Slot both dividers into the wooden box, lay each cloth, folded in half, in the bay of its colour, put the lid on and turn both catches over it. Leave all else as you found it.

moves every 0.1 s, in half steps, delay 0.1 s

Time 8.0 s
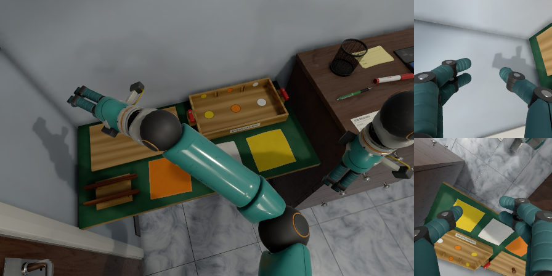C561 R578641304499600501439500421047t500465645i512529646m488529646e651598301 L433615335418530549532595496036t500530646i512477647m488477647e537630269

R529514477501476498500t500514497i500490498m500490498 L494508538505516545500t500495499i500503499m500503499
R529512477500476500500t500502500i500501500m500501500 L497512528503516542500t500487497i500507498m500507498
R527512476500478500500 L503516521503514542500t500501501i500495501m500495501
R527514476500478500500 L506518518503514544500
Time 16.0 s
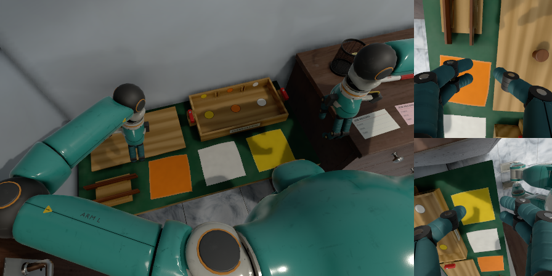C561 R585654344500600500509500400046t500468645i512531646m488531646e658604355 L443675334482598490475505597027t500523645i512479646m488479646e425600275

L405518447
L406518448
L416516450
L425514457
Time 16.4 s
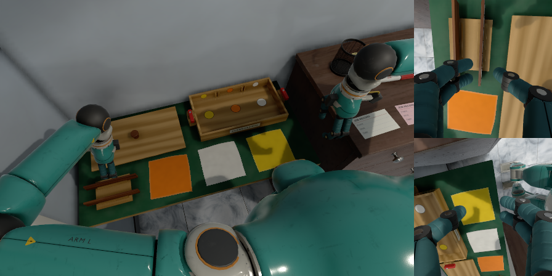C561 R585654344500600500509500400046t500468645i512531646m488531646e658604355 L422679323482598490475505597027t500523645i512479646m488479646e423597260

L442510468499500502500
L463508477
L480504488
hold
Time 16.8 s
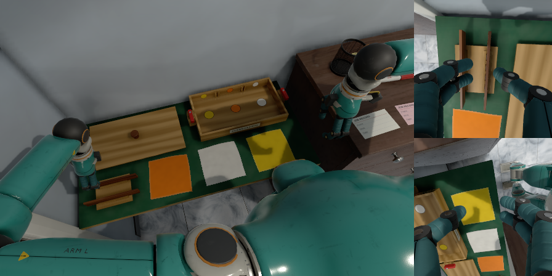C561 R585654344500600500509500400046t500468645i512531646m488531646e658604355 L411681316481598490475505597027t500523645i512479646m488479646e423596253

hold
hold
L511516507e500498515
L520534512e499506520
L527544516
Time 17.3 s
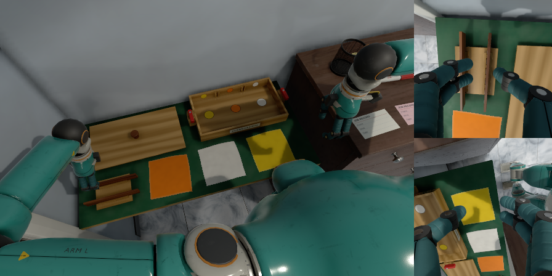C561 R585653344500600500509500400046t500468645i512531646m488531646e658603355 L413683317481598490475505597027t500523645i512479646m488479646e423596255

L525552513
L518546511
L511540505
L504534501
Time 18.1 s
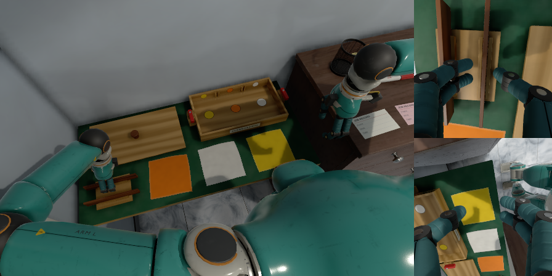C561 R585654344500600500509500400046t500468645i512531646m488531646e658604355 L417698320481598490475505597027t500523645i512479646m488479646e423603261

hold
Lt500496500i500504500m500504500
hold
Lt500496500
Lt500496500i500504500m500504500
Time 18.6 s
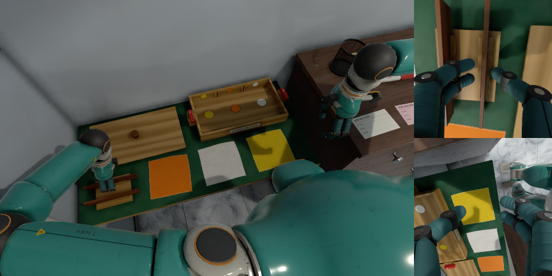C561 R585654344500600500509500400046t500468645i512531646m488531646e658604355 L417698320481598490475505597021t500520645i512482646m488482646e423603261

Lt500496500i500504500m500504500
Lt500496500i500504500m500504500
Lt500496500i500504500m500504500
Lt500496500i500504500m500504500
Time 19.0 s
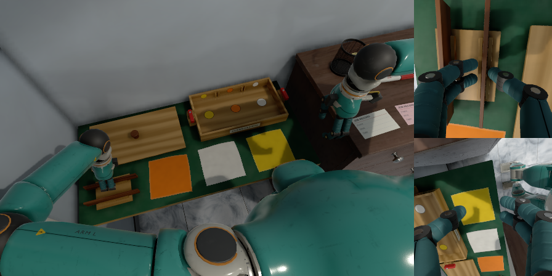C561 R585654344500600500509500400046t500468645i512531646m488531646e658604355 L417698320481598490475505597012t500515645i512486646m488486646e423603261

Lt500496500i500504500m500504500
Lt500496500i500504500m500504500
Lt500496500i500504500m500504500
Lt500501500i500504500m500504500
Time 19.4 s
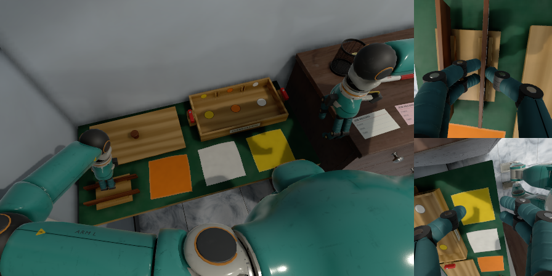C561 R585654344500600500509500400046t500468645i512531646m488531646e658604355 L417698320481598490475505597004t500511645i512490646m488490646e423603261

Lt500497498i500502499m500502499
Lt500491496i500505498m500505498
Lt500485493i500508496m500508496
Lt500485493i500510495m500510495
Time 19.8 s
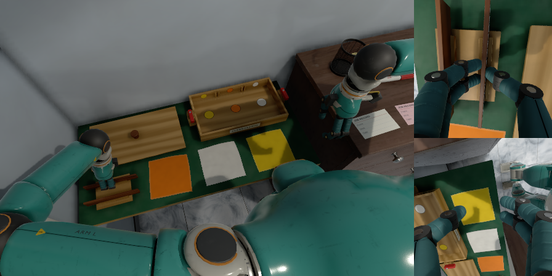C561 R585654344500600500509500400046t500468645i512531646m488531646e658604355 L417698320481598490475505597001t500510645i512491646m488491646e423603261

Li500511495
hold
hold
L500482500
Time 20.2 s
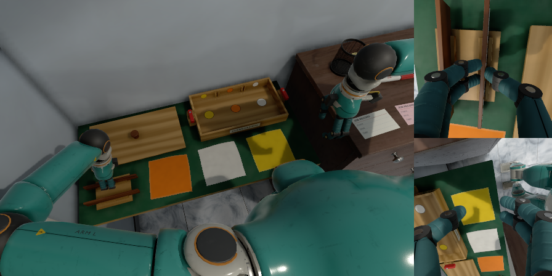C561 R585654344500600500509500400046t500468645i512531646m488531646e658604355 L417698320481598490475505597001t500509645i512491646m488491646e423603261

L502462501
L500446500500502500500
L502438501500504500500
L511430505498508499500
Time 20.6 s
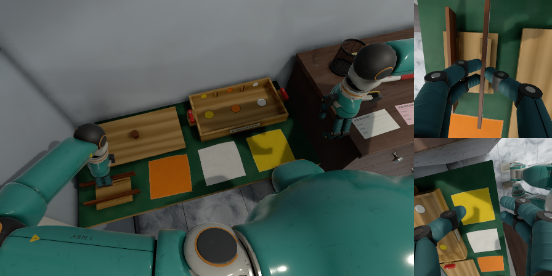C561 R585654344500600500509500400046t500468645i512531646m488531646e658604355 L417690320481598490476505597001t500509645i512491646m488491646e423600259

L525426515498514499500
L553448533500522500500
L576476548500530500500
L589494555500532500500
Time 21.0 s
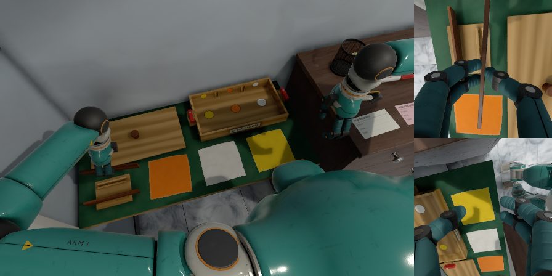C561 R585654344500600500509500400046t500468645i512531646m488531646e658604355 L426677325480598493489505599001t500509645i512491646m488491646e423596258

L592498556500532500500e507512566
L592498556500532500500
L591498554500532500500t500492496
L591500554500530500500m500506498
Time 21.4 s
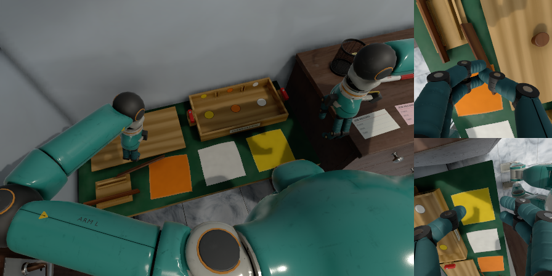C561 R585654344500600500509500400046t500468645i512531646m488531646e658604355 L445676337478598498513505599000t500503642i512496644m488496644e425599272

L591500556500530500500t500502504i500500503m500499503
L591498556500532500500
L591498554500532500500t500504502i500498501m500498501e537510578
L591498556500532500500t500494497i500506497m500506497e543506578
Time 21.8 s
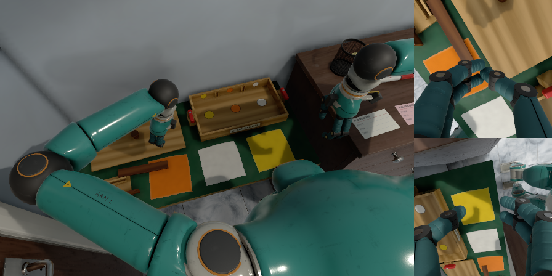C561 R585654344500600500509500400046t500468645i512531646m488531646e658604355 L465676348478598503536505593000t500505645i512495647m488494647e430603288

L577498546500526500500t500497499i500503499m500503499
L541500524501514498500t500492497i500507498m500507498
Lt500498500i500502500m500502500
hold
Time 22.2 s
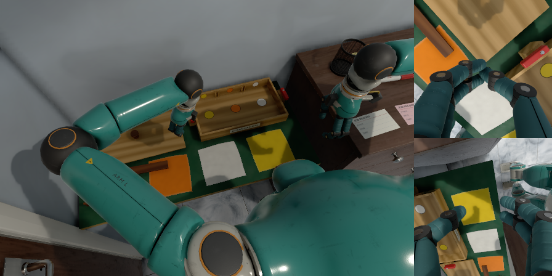C561 R585654345500600500509500400046t500468645i512531646m488531646e658604355 L478676356479598506550505587000t500504645i512496646m488496646e437605301

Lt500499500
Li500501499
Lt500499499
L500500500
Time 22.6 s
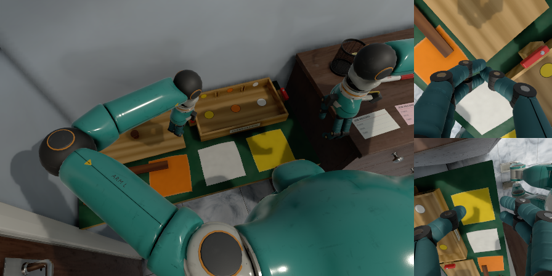C561 R585654344500600500509500400046t500468645i512531646m488531646e658604355 L478676356480598506549505587000t500505645i512496647m488496646e437605301

hold
Lt500498499i500502499
Lt500497499m500502499
hold
hold
Lt500498499
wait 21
Lt500504502i500497502m500496502
Lt500518506i500486505m500483506
Lt500543507i500452506m500461507
Lt500558501i500444502m500445501
Lt500548496i500449495
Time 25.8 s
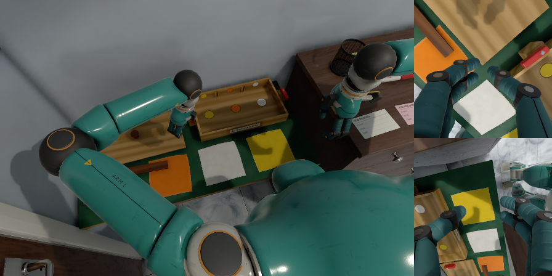C561 R585654344500600500509500400046t500468645i512531646m488531646e658604355 L478676356480598506549505587046t500532652i512468654m488471654e437605301

Lt500531493i500470493m500471495
Lt500515495i500484495m500480494
hold
hold
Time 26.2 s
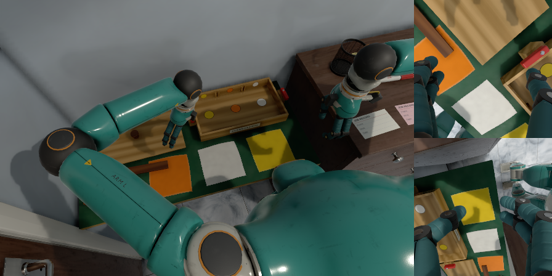C561 R585654344500600500509500400046t500468645i512531646m488531646e658604355 L478676356480598506549505587123t500572647i512430648m488433649e437605301

L488502492500494500500t500494500i500505499m500504499
L471504484501486498500t500488500i500511500m500512500
L455506473501476496500t500488500i500511500m500512500
L445506466501470496500t500491499i500511499m500511499
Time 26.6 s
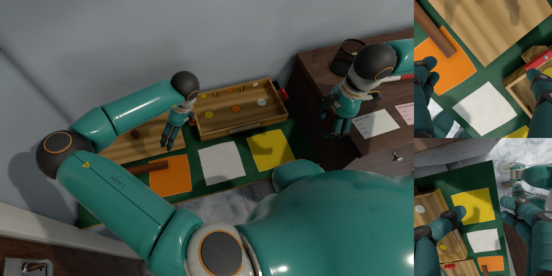C561 R585654344500600500509500400046t500468645i512531646m488531646e658604355 L475676354480598505545504589117t500568646i512433647m488433647e435605298

L438508462503466497500t500494499i500510499m500511499
L434510461503464497500t500495500i500511500m500512500
L432510459501464496500t500495500i500512500m500513499
L432508459501464496500t500493500i500512496m500513494
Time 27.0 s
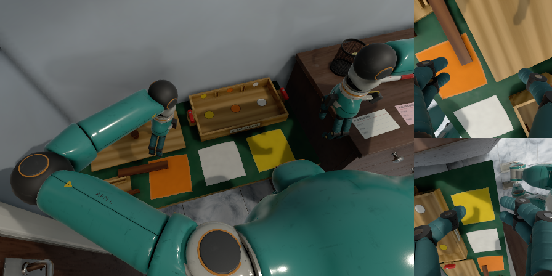C561 R585654344500600500509500400046t500468645i512531646m488531646e658604355 L460678346482598502519502598091t500557646i512448647m488449646e428603283

L432508461501464496500t500492500i500512493m500513490
L432508461501464496500t500491500i500513485m500513486
L438508462501468496500t500491497i500512488m500509490
L446506469502472499500t500491493i500503493m500503494
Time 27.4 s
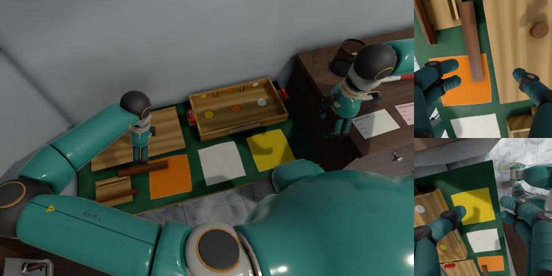C561 R585654344500600500509500400046t500468645i512531646m488531646e658604355 L447680338485599498495501600068t500549646i512463639m488465637e425602274

L461506477501480498500t500491490i500503497m500502498
L473504484501486498500t500488486
L486502492500492500500t500491496i500501499m500503499
Lt500502501i500501500m500501500
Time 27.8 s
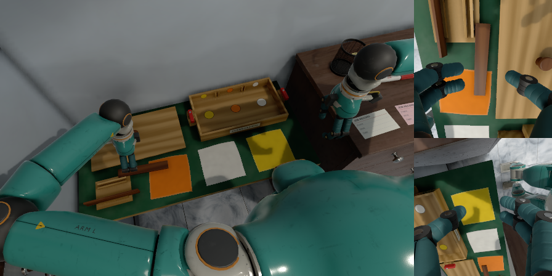C561 R585654344500600500509500400046t500468645i512531646m488531646e658604355 L438681332487599497478500598046t500533633i512470631m488470631e424600266

Lt500501498
Lt500499495
L500502500t500496495i500501500
L502518499503502497500t500500499m500501500
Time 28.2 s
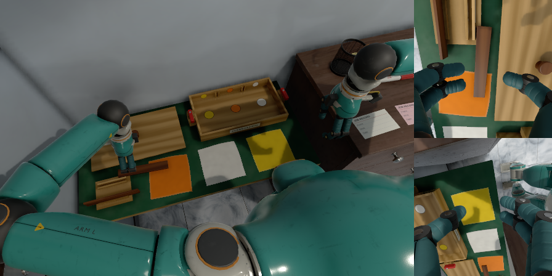C561 R585654344500600500509500400046t500468645i512531646m488531646e658604355 L438681332486599497478500597045t500533631i512470631m488471631e424600266

L507536496508502492500t500499500i500503499m500503499
L508554494511504489500t500498500i500501500m500501500e497508487
L510562492514504487500e496508482
L510558494511504489500m500499500
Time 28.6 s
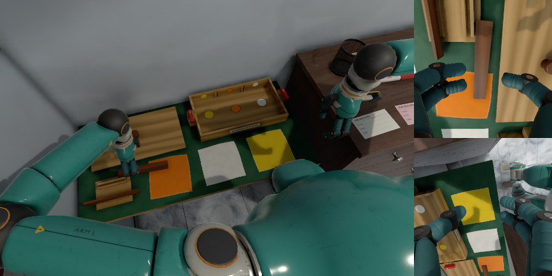C561 R585654344500600500509500400046t500468645i512531646m488531646e658604355 L439688332491600502479497598042t500531630i512472631m488473630e423602264

L507548496509504490500m500499500
L502538499
L502528501
L502516501
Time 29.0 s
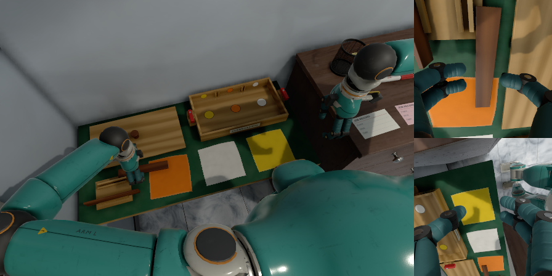C561 R585654344500600500509500400046t500468645i512531646m488531646e658604355 L441699331498600508481492598041t500530630i512472631m488472630e423605263

hold
hold
hold
L501496498t500505503i500492506m500492506
L502494499496498499500t500509509i500488511m500488511
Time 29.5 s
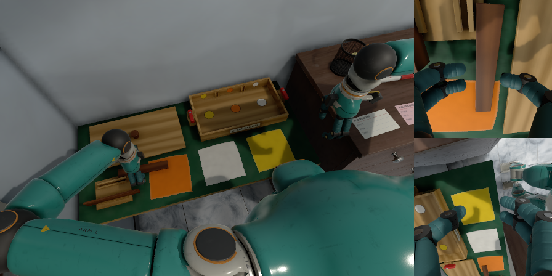C561 R585654344500600500509500400046t500468645i512531646m488531646e658604355 L441701331499600508481492598041t500530630i512472631m488471631e423606263

L505492497494498498500t500510510i500490509
L507492498494498498500m500495505
L505492497496498499500t500504503
L505494497496498499500t500503501
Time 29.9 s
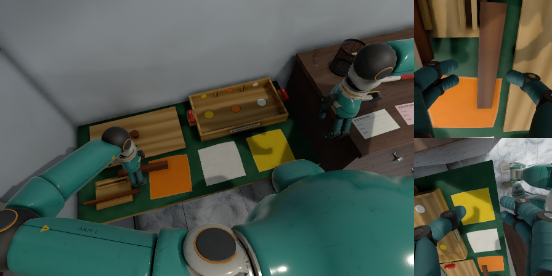C561 R585654344500600500509500400046t500468645i512531646m488531646e658604355 L442700330499600505480495598063t500540640i512460641m488460641e423606264

L505494495494498498500t500500499
L505494497494498498500t500499499
L504494499
L504496499496500499500
